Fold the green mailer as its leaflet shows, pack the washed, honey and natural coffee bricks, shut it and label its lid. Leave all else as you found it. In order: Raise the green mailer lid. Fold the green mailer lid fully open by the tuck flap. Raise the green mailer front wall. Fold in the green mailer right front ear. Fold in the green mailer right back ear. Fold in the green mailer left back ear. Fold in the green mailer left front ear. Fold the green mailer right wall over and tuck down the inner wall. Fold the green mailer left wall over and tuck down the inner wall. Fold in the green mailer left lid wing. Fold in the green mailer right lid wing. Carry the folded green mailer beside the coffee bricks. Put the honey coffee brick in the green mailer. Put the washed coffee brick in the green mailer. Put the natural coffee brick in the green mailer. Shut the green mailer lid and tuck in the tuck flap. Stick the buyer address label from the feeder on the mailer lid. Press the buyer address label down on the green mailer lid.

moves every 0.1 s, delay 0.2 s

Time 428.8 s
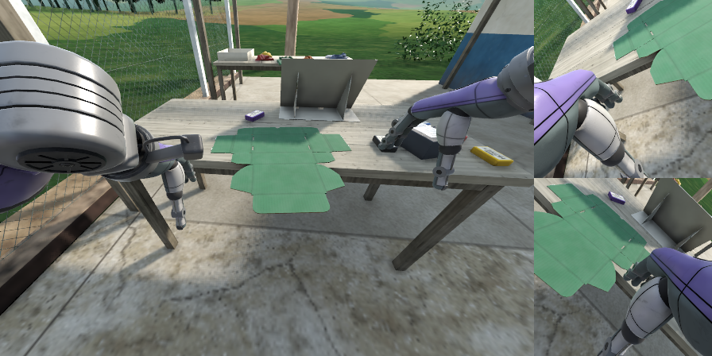C541 R563545310500600500481500598096t515488623i521606624m504606625r487607622e618495230 L462562305500600500519500402096t515512623i521394624m504394625r487393622e395527258 E489540

hold
R500498500 L500498500
R500492500e503498501 L500492500e502506502
R500485499e505494502 L500485500e504506502
R500480499e504489503 L500480500e505501502
R500475500e503486502 L500475500e506496502
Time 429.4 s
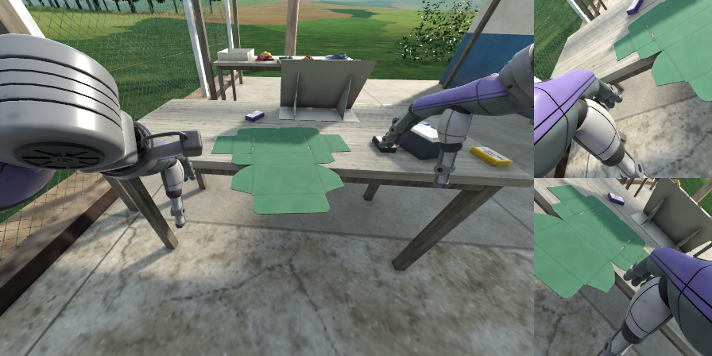C541 R563544310500600500481500598096t515488623i521606624m504606625r487607622e618496231 L462561305500600500519500402096t515512623i521394624m504394625r487393622e395529259 E489540

R500477500501500500500e502486502 L500477500e505493501
R500477500e502484501 L500477500501500500500e505490500
R500479500e502483502 L500479500e504490500
R500479500e501482502 L500479500e504488500
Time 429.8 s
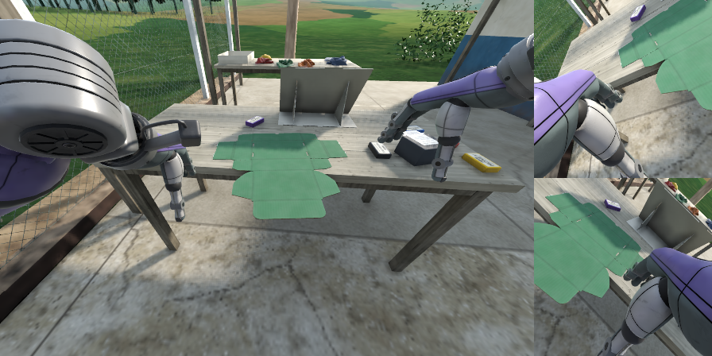C541 R562543312500600501481499598096t515488623i521606624m504606625r487607622e619499233 L461560307500600500519500402096t515512623i521394624m504394625r487393622e397536262 E489540

R500479500e501482502 L500480500e504488500
R500479500e501482502 L500479500e504487500
R500479500e501482502 L500479500e505487500
R500479500e501482502 L500479500e505488500
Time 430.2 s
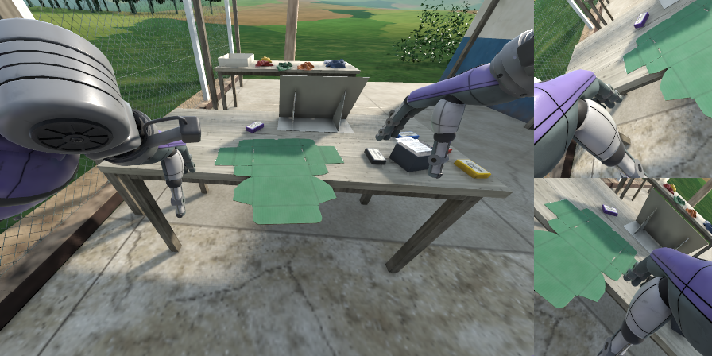C541 R562542314500600501481499598096t515488623i521606624m504606625r487607622e620501236 L461559309500600501519501402096t515512623i521394624m504394625r487393622e399540263 E489540

R500478501e501480501 L500478500e505487500
R500479501e501481502 L500480500e506489500
R500482500e501482502 L500483500e506491499
R500487500499500500500e502484503 L500487500e506494497
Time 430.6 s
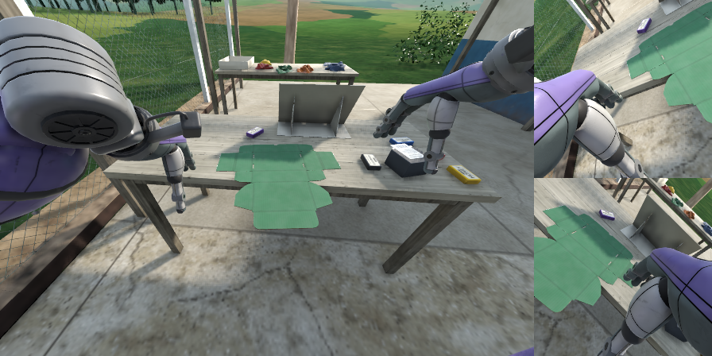C541 R562542316500600501481499598096t515488623i521606624m504606625r487607622e620502238 L461559311500600501519501402096t515512623i521394624m504394625r487393622e400544265 E489540

Re501492503 L500494500499500500500e506501499
Le505505501
R500501500 L500501500
hold
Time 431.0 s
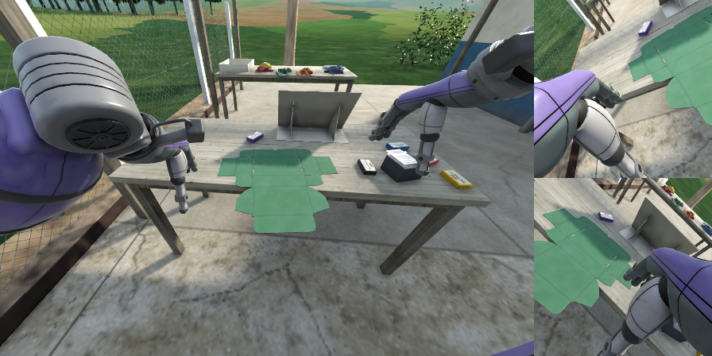C541 R561545318500600500481500598096t515488623i521606624m504606625r487607622e620502241 L460562313500600500519499402096t515512623i521394624m504394625r487393622e402549266 E489540

R500499500
hold
E509502
L500500500 E527506
E544510
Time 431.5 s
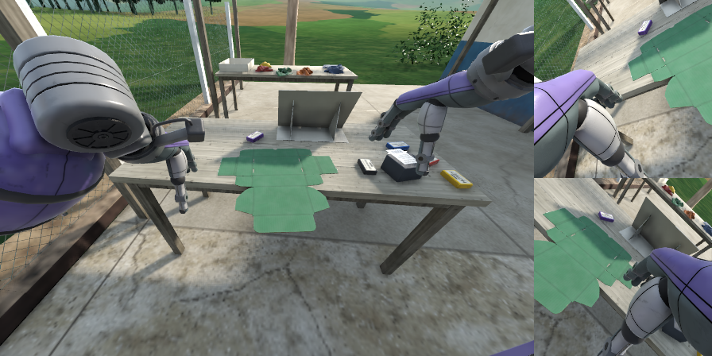C541 R561545318500600500481500598096t515488623i521606624m504606625r487607622e620502241 L460562313500600500519500402096t515512623i521394624m504394625r487393622e403550266 E489540

E546511
hold
hold
hold
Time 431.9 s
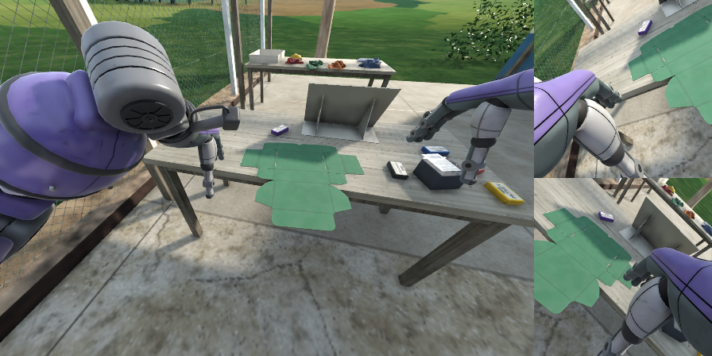C543 R575544307500600500497500600096t515488623i521606624m504606625r487607622e621502222 L475561318500600500503500400096t515512623i521394624m504394625r487393622e411549282 E498543

hold
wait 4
R498502500500498501500
R495505501499495501500
R491509501498492503500e505513508
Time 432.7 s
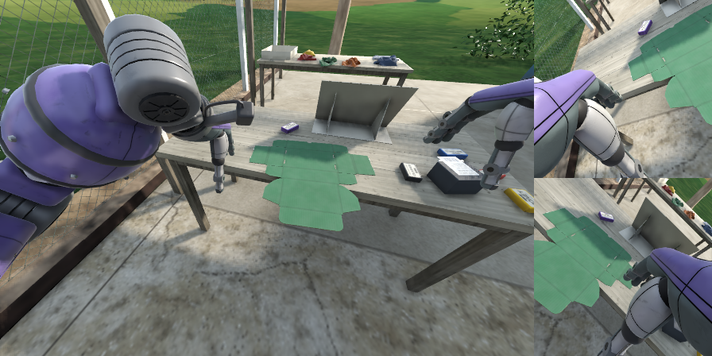C543 R578543305500600500500500600096t515488623i521606624m504606625r487607622e621501218 L478561319500600500500500400096t515512623i521394624m504394625r487393622e413549285 E500543

R487513501498488504500e508522510
R484516501499484506500e509529511
R482518500500482507500e509534510
R479520499501480509500e508541511
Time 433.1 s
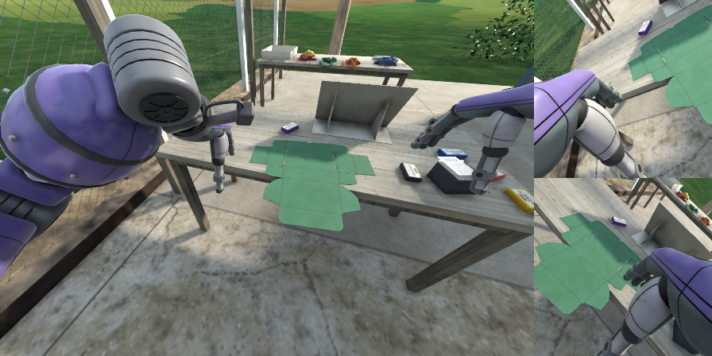C543 R574547305496600498489502599096t515488623i521606624m504606625r487607622e623507221 L478561319500600500500500400096t515512623i521394624m504394625r487393622e413549285 E500543

R478521499502478511500e507547510
R478522498505477513500
R480521497507478514500e501558502
R482520497510480515500e496556498
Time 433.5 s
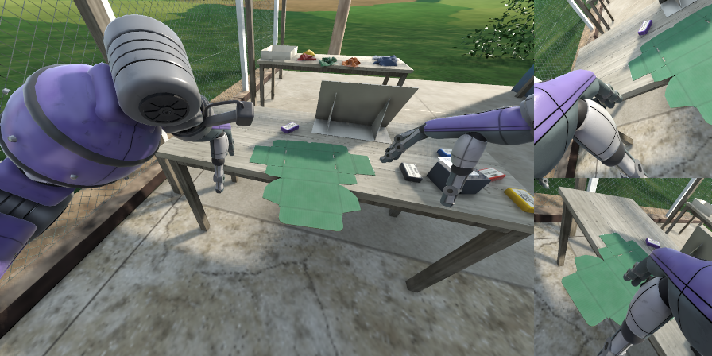C543 R565555305485599496460497592096t515488623i521606624m504606625r487607622e626523226 L478561319500600500500500400096t515512623i521394624m504394625r487393622e413549285 E500543

R486519497513483516500e492558490
R491519496515487516500e487561483
R496518496517491516500e482559478
R500519496518495515500e477556473
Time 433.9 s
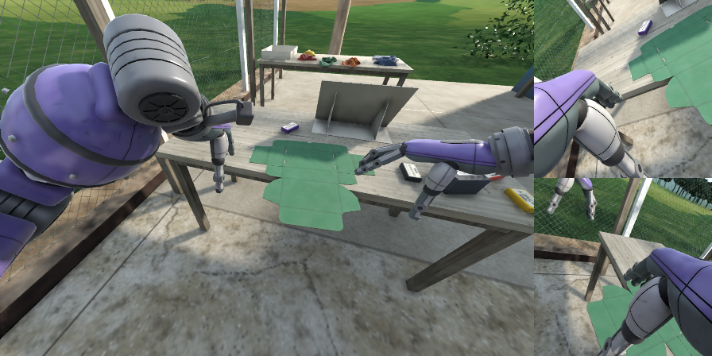C543 R557564304464593503438474574096t515488623i521606624m504606625r487607622e625548224 L478561319500600500500500400096t515512623i521394624m504394625r487393622e413549285 E500543

R505519496518499513500e473549469
R510519494518503511500e470543465
R515520493517507510500e467538462
R518521492515510507500e467530463
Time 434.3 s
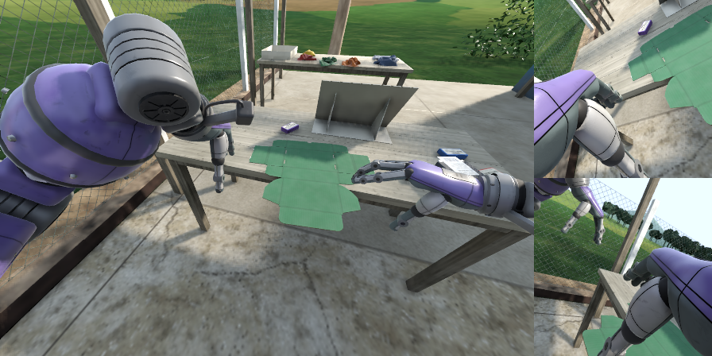C543 R556571303444580522442443558096t515488623i521606624m504606625r487607622e615572214 L478561319500600500500500400096t515512623i521394624m504394625r487393622e413549285 E500543

R519521491514512504500e466524464
R519520490512512502500e468517467
R519519489509512501500e471512470
R517517489507512500500e474508474
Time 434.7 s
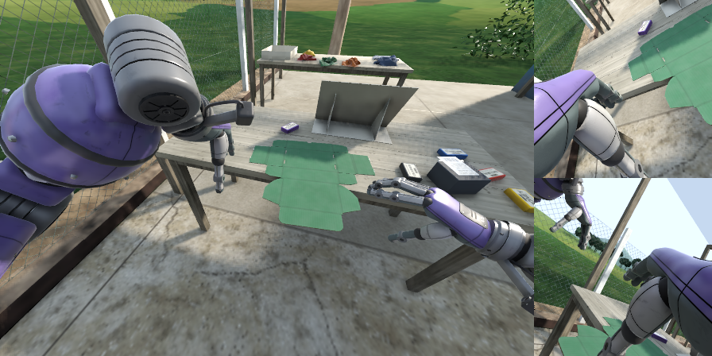C543 R563579300440565547457425550096t515488623i521606624m504606625r487607622e601585197 L478561319500600500500500400096t515512623i521394624m504394625r487393622e413549285 E500543

R515515490505510499500e478506478
R511511492504507499500e484503485
R508508494502505499500
R504504497501503500500
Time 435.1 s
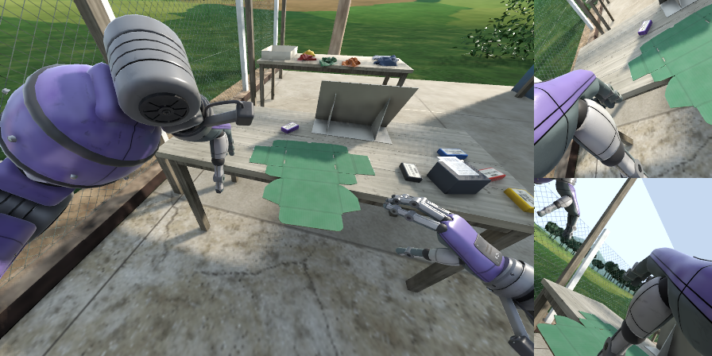C543 R571586297449558563465419547096t515488623i521606624m504606625r487607622e589590186 L478561319500600500500500400096t515512623i521394624m504394625r487393622e413549285 E500543

hold
hold
L489508494500507500500e478497486
L478517488499515501500e459498471
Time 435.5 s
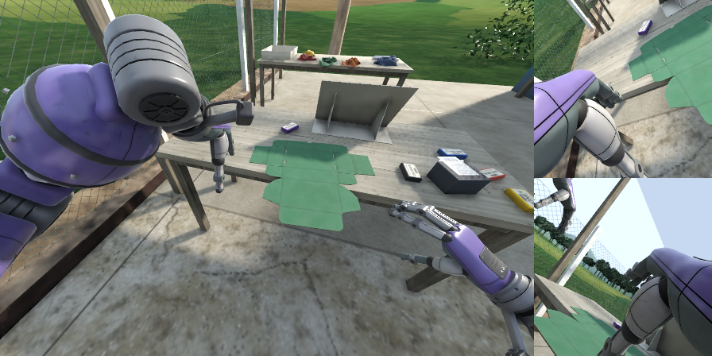C543 R573588295453557568468418547096t515488623i521606624m504606625r487607622e586590183 L478561319500600500500500400096t515512623i521394624m504394625r487393622e413549285 E500543

L471521485499518501500
L472520485499518500500
L473520486499517500500
L473520486499518501500e467504455
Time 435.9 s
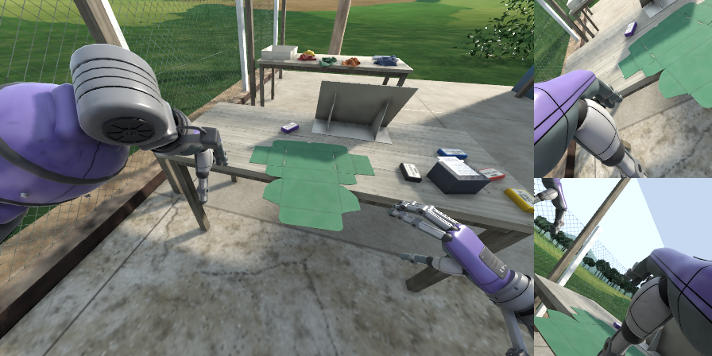C543 R573588295453557567468418547096t515488623i521606624m504606625r487607622e586590184 L471567316499600499483499401096t515512623i521394624m504394625r487393622e400549275 E500543

R500500500 L472521485499518501500
L473521485499517500500
L472521486499517500500
L473520486498518501500
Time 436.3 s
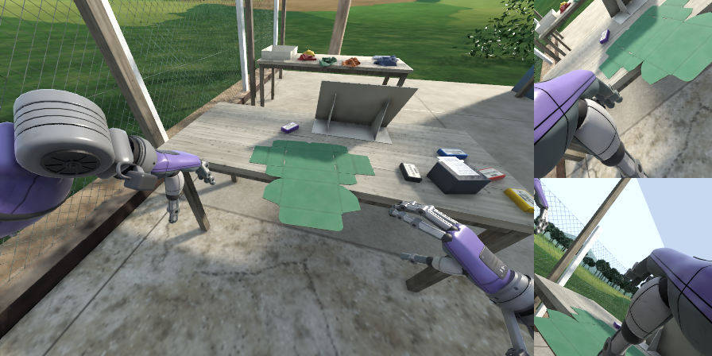C543 R573588295453557567468418547096t515488623i521606624m504606625r487607622e586590184 L459575309498600498458497409096t515512623i521394624m504394625r488393622e386550256 E500543

L472520486498518501500
L472521486499518501500
L473521486499518500500
L473521485499518500500
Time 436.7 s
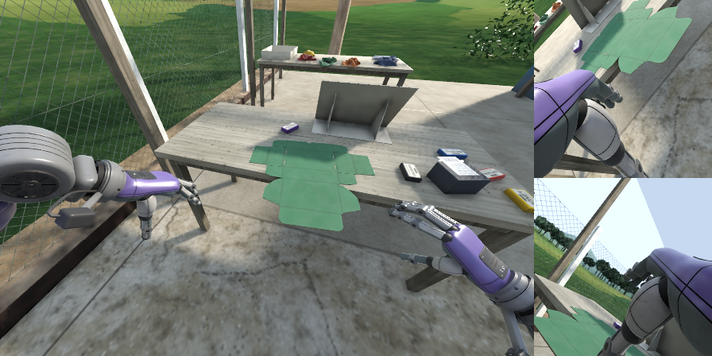C543 R573588295453557567468418547096t515488623i521606624m504606625r487607622e586590184 L447584303496600497436495423096t515512623i521394624m504394625r488393622e377542238 E500543

L473520486499517501500
L474519487499517501500
L484512492500511501500
L494505497
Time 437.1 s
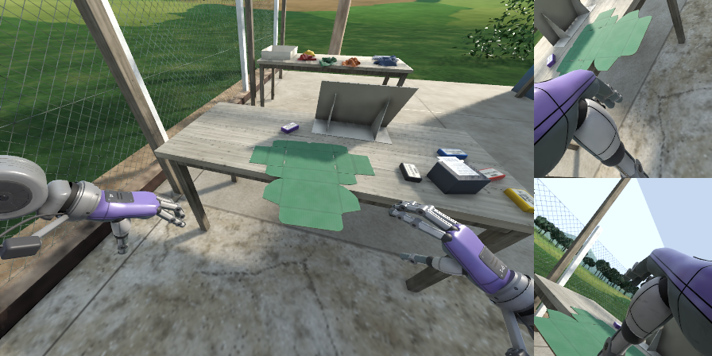C543 R573588295453557567468418547096t515488623i521606624m504606625r487607622e586590184 L436593297495600497419494442096t515512623i521394624m504394625r487393622e374533227 E500543

hold
hold
Rm500499500
Ri498500500m500485500r500492501
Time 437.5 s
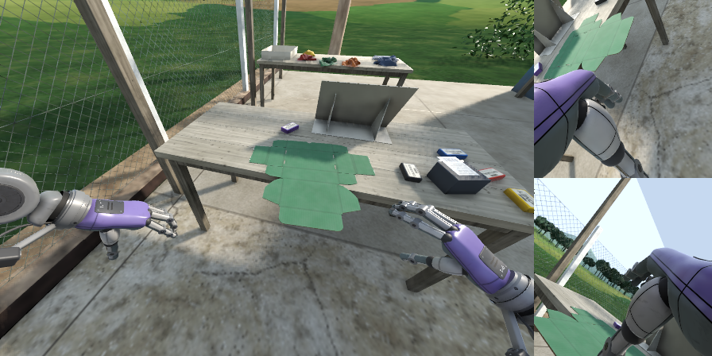C543 R573588295453557567468418547096t515488623i521606624m504606625r487607622e586590184 L431596295494600497413493450096t515512623i521394624m504394625r487393622e374531225 E500543

Ri496500500m500453485r500462496
Ri495500500m501444465r502437471
Ri496500500m502456453r502445450
Rm502481463r503470453
Rr501494471
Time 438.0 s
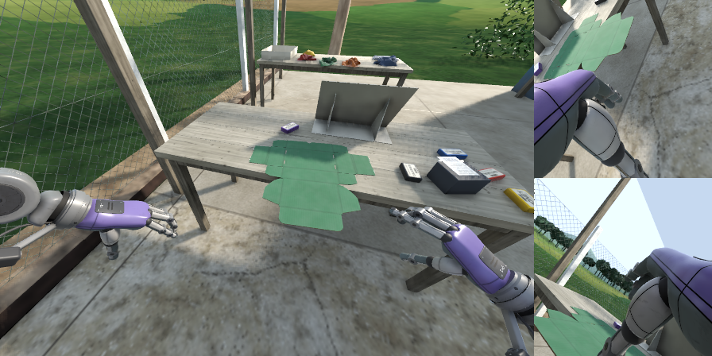C543 R573588295453557567468418547081t515488623i518606624m504563612r487569617e586590184 L432596295494600497413493450096t515512623i521394624m504394625r487393622e374531226 E500543

Rr500500490
Rr500501495
Rm500500499 B503500499
B510500494
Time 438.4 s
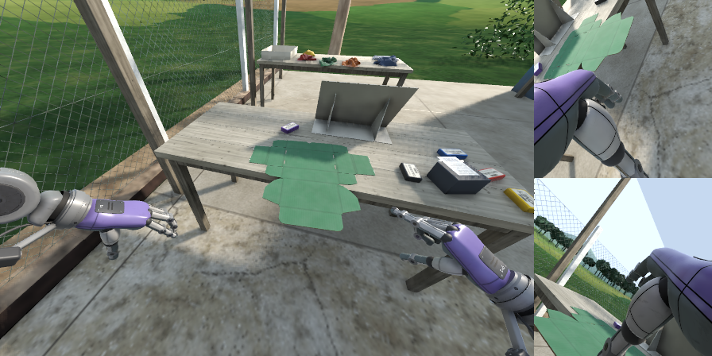C543 R573588295453557567468418547072t515488623i515605624m506544575r490540568e586590184 L432596295494600497413493450096t515512623i521394624m504394625r487393622e374531226 E500543

B522500488
L500501502 B534500482
B545499477
B553499472
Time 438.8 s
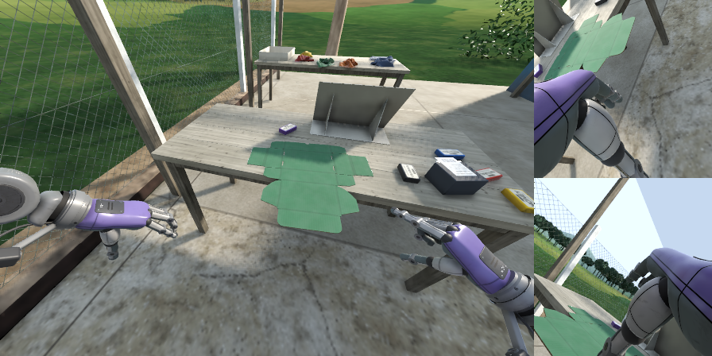C543 R573588295453557568468418547072t515488623i515605624m506544574r490540566e586590185 L432596295494600498413494450096t515512623i521394624m504394625r487393622e374531227 E500543

B559499468
B564499466
B566498465
B567498464
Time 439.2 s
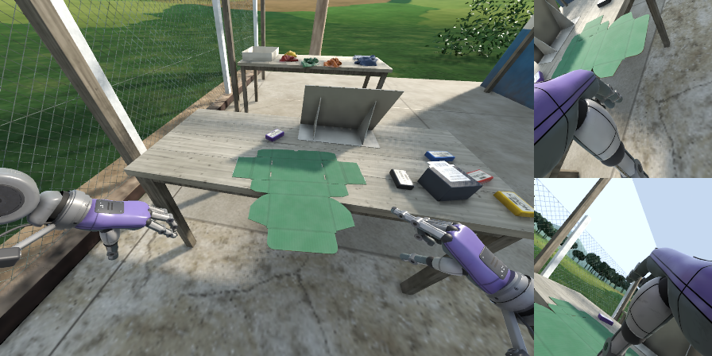C543 R573588295453557567468418547072t515488623i515605624m506544574r490540566e586590184 L432596295494600497413493450096t515512623i521394624m504394625r487393622e374531226 E500543

B565498465
B561499467
B556499470
B547499474
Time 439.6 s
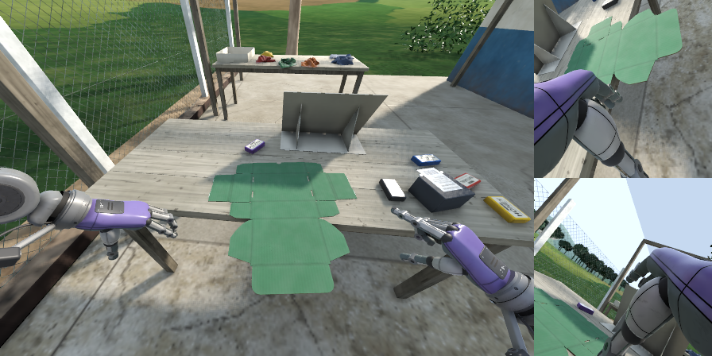C543 R573588295453557567468418547072t515488623i515605624m506544574r490540566e586590183 L432596295494600497413493450096t515512623i521394624m504394625r487393622e374531225 E500543

B538499480
B527500486
B516500491
hold
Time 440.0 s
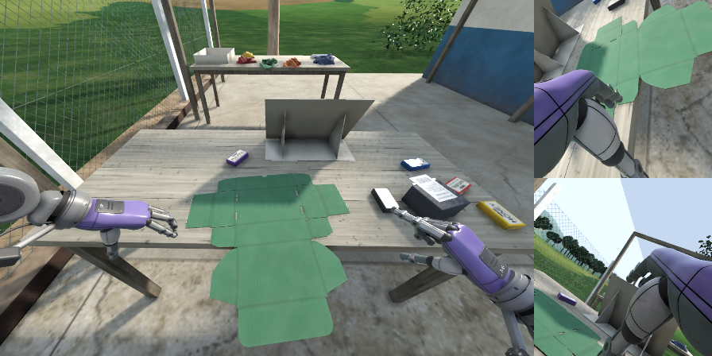C544 R573588295453557567468418547072t515488623i515605624m506544574r490540566e586590183 L432596295494600497413493450096t515512623i521394624m504394625r487393622e374531225 E500543

hold
hold
hold
hold
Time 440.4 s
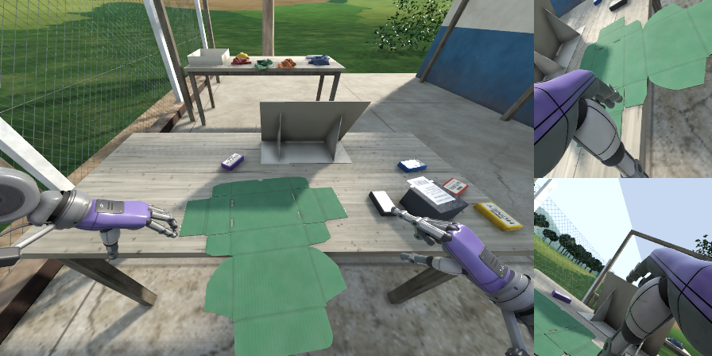C543 R573588295453557567468418547072t515488623i515605624m506544574r490540566e586590184 L432596295494600497413493450096t515512623i521394624m504394625r487393622e374531226 E500543

hold
hold
R504522494502498502500 L509502511499503499500
R507545488504497503500 L518504523498505498500
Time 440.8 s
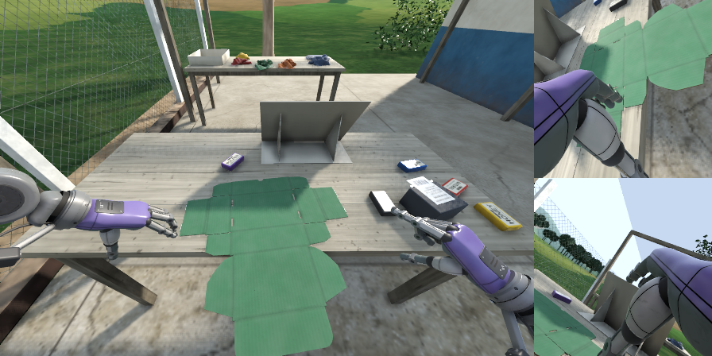C543 R573588295453557567468418547072t515488623i515605624m506544574r490540566e586590184 L432596295494600497413493450096t515512623i521394624m504394625r487393622e374531225 E500543

R507555486505496504500 L522505528497506497500
R507554486505496504500e483513511 L522505527497506498500
R508555486505496504500e491511515 L523505528497506498500
R507555487505496504500e495511520 L522505528498506498500
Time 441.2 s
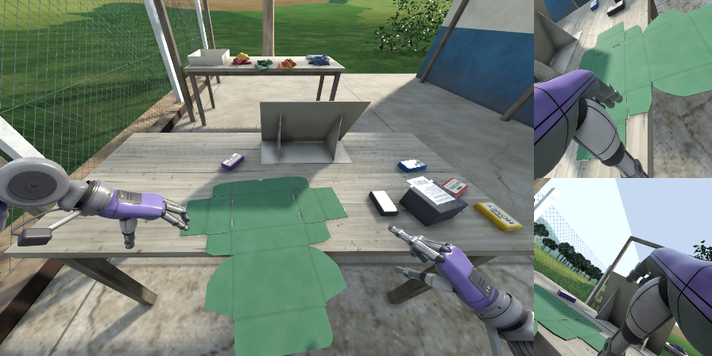C543 R575603291449552568469414542072t515488623i515605624m506544574r490540566e578596185 L438597302496600495411494456096t515512623i521394624m504394625r487393622e376543235 E500543

R501556490506495505500e496513527 L522506527498506497500
R493555494506495505500e497513534 L522505527497506497500
R483552500506496506500e495513540 L522505527497506498500
R473549506507496507500e494511547 L522505528498506498500
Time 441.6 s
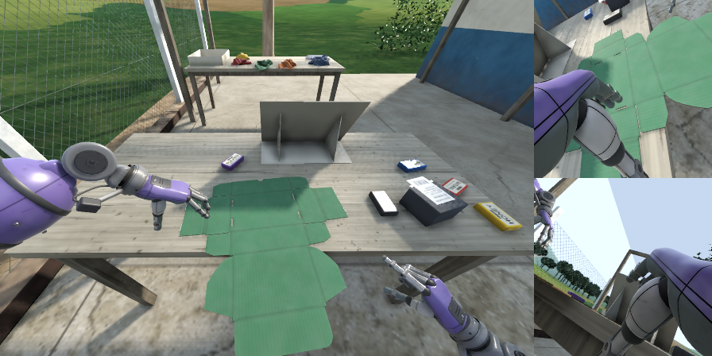C543 R577626286441541569473409531072t515488623i515605624m506544574r490540566e574601194 L447599314499600491407496464096t515512623i521394624m504394625r487393622e384556251 E500543

R464540509506496506500 L521506527498506498500
R457531508505495505500 L521505527498506497500
R450520506503494504500 L522505527498506497500
R446510505502493502500 L522505527498506498500
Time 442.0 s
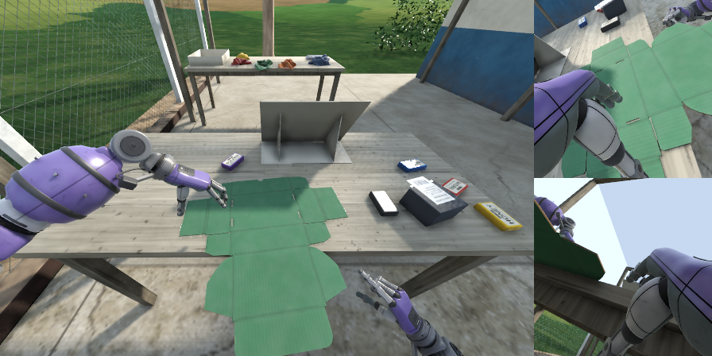C543 R566645287434527570481404520072t515488623i515605624m506544574r490540566e571606213 L456602325502599486404498473096t515512623i521394624m504394625r487393622e396562265 E500543

R446503503501493501500 L521506527498506498500
R446501503501493502500 L521509526498506498500
R447501503500493502500 L517517521498504498500
R445500504501492501500 L512525516499503499500
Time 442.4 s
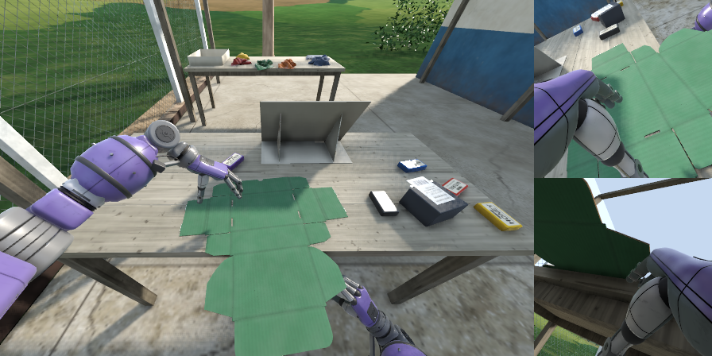C543 R543650290426521564484402513072t515488623i515605624m506544574r490540566e562609220 L466604337504598482402501482096t515512623i521394624m504394625r487393622e410563278 E500543

R445500503501493501500 L505531509
R449500503501493502500 L501531504
R469500502 L500521501500500500500
R489500501
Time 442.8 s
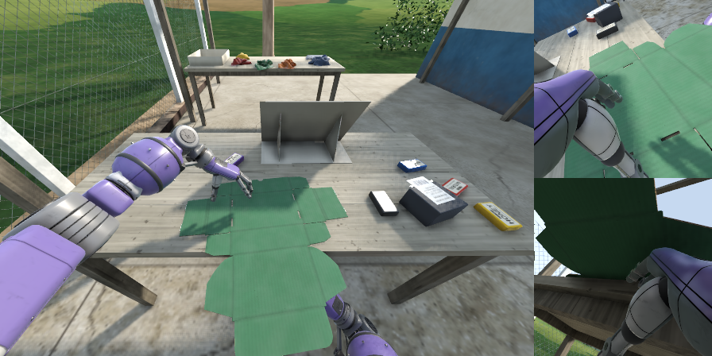C543 R520650291419518556485402511072t515488623i515605624m506544574r490540566e551610221 L471614343505598480401503487096t515512623i521394624m504394625r487393622e423565284 E500543

R500500500
hold
L499500500
hold
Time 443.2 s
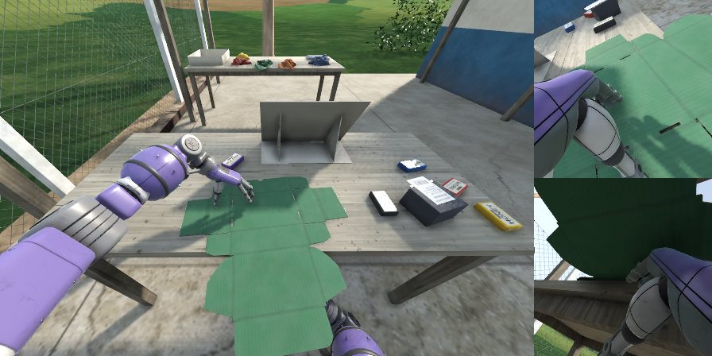C543 R511650291417517553486401510072t515488623i515605624m506544574r490540566e548610224 L472619344505598479401503488096t515512623i521394624m504394625r487393622e425566284 E500543

Re504500499 L500502501
R500497500 L500507502
R500496500 L500511503
R500495501 L499512504
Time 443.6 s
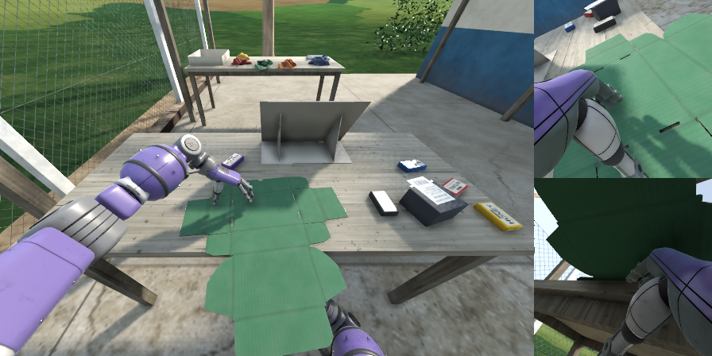C543 R512650291417517553486401510072t515488623i515605624m506544574r490540566e548610223 L471619344505598479401503487096t515512623i521394624m504394625r487393622e425566284 E500543

R500495501 L499511504
R500495501 L500511505
R501489500500500499500e505500486 L500509503
R501478500499500498500e507499472
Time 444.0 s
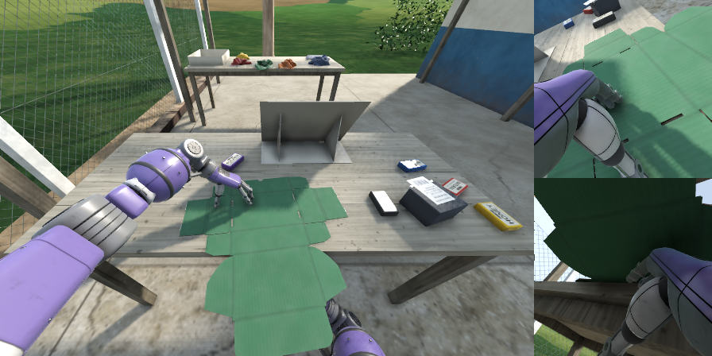C543 R512648292417517553486402510072t515488623i515605624m506544574r490540566e548610221 L471624345505598479401503487096t515512623i521394624m504394625r487393622e429567285 E500543

R502470501498500496500e512498465 L500508500
R502466503497500495500e519496466
R502466506496500494500i500502499e526494473 Lm496498501
R502467509495500493500e525494480
